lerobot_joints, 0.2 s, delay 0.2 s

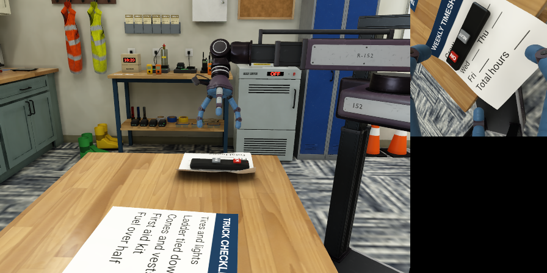R joints 54 61 58 35 -94 84, 482 -355 1011, 42 40 -81, -59 -56 -58, 127, tips 0 -72 146, 62 36 147, -61 36 147. Torso joints 732. Camera 1148 289 1260, -65 -69 -31, -73 68 1
{"j1.pos": 54.1, "j2.pos": 61.0, "j3.pos": 58.4, "j4.pos": 35.3, "j5.pos": -94.3, "j6.pos": 84.0, "grip.pos": 89, "thumb_x.pos": 0.0, "thumb_y.pos": -72.2, "thumb_z.pos": 146.2, "index_x.pos": 61.8, "index_y.pos": 35.6, "index_z.pos": 146.8, "middle_x.pos": -61.3, "middle_y.pos": 35.6, "middle_z.pos": 147.0, "t1.pos": 731.5}

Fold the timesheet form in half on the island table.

{"j1.pos": 42.7, "j2.pos": 56.6, "j3.pos": 54.0, "j4.pos": 18.9, "j5.pos": -88.7, "j6.pos": 93.7, "grip.pos": 71, "thumb_x.pos": 0.0, "thumb_y.pos": -64.8, "thumb_z.pos": 146.8, "index_x.pos": 45.9, "index_y.pos": 26.1, "index_z.pos": 146.8, "middle_x.pos": -47.3, "middle_y.pos": 27.2, "middle_z.pos": 147.0, "t1.pos": 731.5}
